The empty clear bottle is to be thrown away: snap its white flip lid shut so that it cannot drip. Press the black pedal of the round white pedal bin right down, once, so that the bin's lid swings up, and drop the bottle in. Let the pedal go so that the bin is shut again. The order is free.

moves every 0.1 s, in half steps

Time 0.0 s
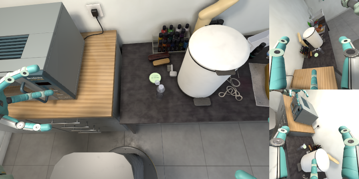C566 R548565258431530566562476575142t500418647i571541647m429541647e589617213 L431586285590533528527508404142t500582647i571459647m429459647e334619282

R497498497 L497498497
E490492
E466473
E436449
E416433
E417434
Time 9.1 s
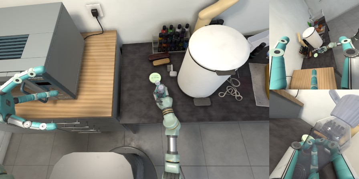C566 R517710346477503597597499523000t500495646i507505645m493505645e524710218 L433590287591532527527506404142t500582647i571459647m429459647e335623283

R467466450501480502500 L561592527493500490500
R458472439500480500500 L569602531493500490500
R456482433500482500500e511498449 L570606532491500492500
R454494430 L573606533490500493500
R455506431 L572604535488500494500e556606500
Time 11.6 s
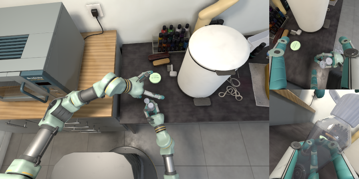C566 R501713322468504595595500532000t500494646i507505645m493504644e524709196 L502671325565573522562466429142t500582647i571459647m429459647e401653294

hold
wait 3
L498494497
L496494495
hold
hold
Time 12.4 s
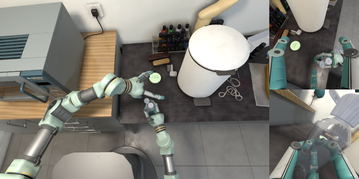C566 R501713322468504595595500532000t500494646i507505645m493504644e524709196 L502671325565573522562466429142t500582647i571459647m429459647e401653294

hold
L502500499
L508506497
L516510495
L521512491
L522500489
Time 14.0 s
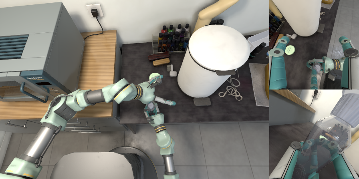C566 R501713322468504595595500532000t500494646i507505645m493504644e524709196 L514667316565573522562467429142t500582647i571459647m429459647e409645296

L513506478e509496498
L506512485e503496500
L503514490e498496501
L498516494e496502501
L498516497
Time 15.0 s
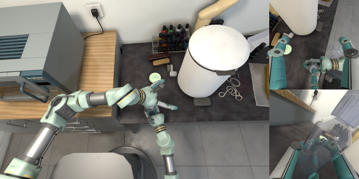C566 R501713322468503595595500532000t500494646i507505645m493504644e525709196 L515671312563574522563467429142t500582647i571459647m434462649e410644296

L501518502m492495497
L501518502501500494500m490494496
Lm489493495
Lm488492495
Lm487492494
Lm486491494
L501516502t500495500i496502500m495497496
R497498500 L501506502t500488500i489506500m505503498
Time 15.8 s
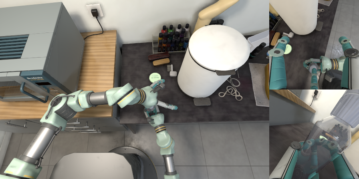C566 R501713322468503595595500532000t500494646i507505645m493504644e525709196 L515671312562575521563468429142t500581647i570459647m433462648e411643296

R497496500 L501494502t500488500m506503498
R497492500 L502474503503502490500t500490499i491506499m509505499
R500488497 L501456502504506492500t500493500i491506500m510505500
R503480498502502496500 L500450503505510494500t500495500i490506500m510506500
R507474500501502492500 L500452503506512495500t500495500i489506500m511506500
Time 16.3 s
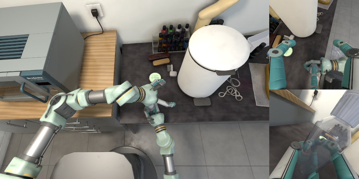C566 R501712322468504595595500532000t500494646i507505645m493504644e524709195 L516666313566573521560467427111t500565647i554469647m446469647e410641296

R517472502500504487500 L501460504506514495500t500494500i490506500m510506500
R524472505502504483500 L502464506506516495500t500493500i490506500m510506500
R534474505501504479500 L500474507506518495500t500492500i489506500m510506500
R540474507502504473500 L499480506506520495500t500492500i490505500m510506500
R549476508503506468500 L495490504508520497500t500491500i496502500m504502500
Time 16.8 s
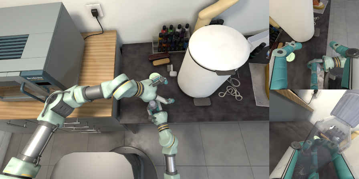C566 R507706323471507596595487529000t500494646i507505645m493504644e523710196 L517659315570570516549468419081t500555647i539477647m460477647e409638297

R553478510504506462500 L494498502509520496500t500491500i496502500m504502500
R559480508504504459500 L493508500509520496500t500490500
R564482509503504458500 L492518499511522494500t500497500i493504499m507504499
R572482508503504455500 L489528496511520494500t500486497i479512494m521512494
R573478510504502452500 L485534494511518494500t500497500i497502500m503502500e482544493
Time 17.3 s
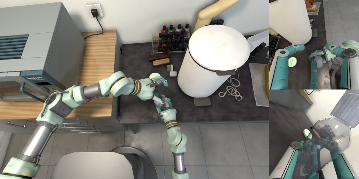C566 R520703325477512597587459525000t500494646i507505645m493504644e532707199 L516662315574566509535473410060t500543646i530482646m469482646e406642297

R576470510504502452500 L484536492508516494500t500498500i505497501m495497501
R574460509505500454500 L486534491506512495500
R568456506504500459500 L488530494505508496500
R556456505505500464500e557466512 L491524494504506499500
R541464501502500473500e539476508 L494514495
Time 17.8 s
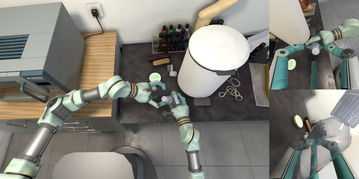C566 R536696328482515597569431523000t500494646i507505645m493504644e548699201 L514669314577564506526477406065t500541646i535480646m465480646e402650296

R527472499502500483500e526482508 L496506495
R512482499501500492500e515490506
Re506496505
R499496498
hold
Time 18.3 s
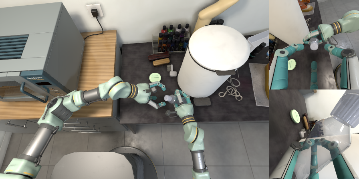C566 R540693328483515597563426523000t500494646i507505645m493504644e551697201 L514671314577564506526477406065t500541646i535480646m465480646e402650295

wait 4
R496496498
hold
hold
hold
L503500498t500496500i497502500m503502500
L508504497i496502500m504502500
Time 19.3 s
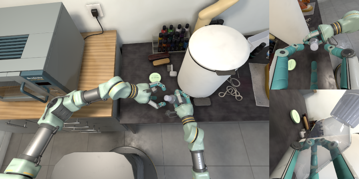C566 R540693328483515597563426523000t500494646i507505645m493504644e551697201 L514671314577564506526477406063t500539646i534480646m466480646e402650295

L518510497t500495500i496502500m504502500
L528516497500500503500t500496500i496502500m504502500
L533518497t500496500i496503500m504503500
L533518497501498504500t500496500i496503500m504503500
L529516498t500496500i496502500m504502500
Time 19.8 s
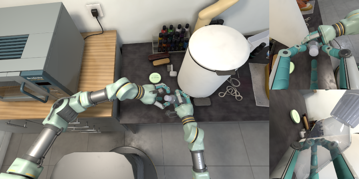C566 R540693328483515597563426523000t500494646i507505645m493504644e551697201 L520675314575565506526478406049t500533646i528484646m471484646e408651294

L522516499t500496500i496502500m504502500
L514512499t500496500i496502500m504502500
L509508498t500496500i496502500m504502500
Lt500496500i496502500m504502500
Lt500496500i496502500m504502500
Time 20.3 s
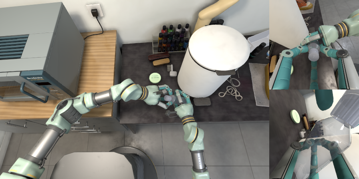C566 R540693328483515597563426523000t500494646i507505645m493504644e551697201 L523677314575566506527478406037t500527646i523487646m477486646e412651293

Lt500496500i496502500m504502500
Lt500496500i496503500m504503500
Lt500496500i496503500m504503500
Lt500496500i496503500m504503500
Lt500496500i496502500m501500500
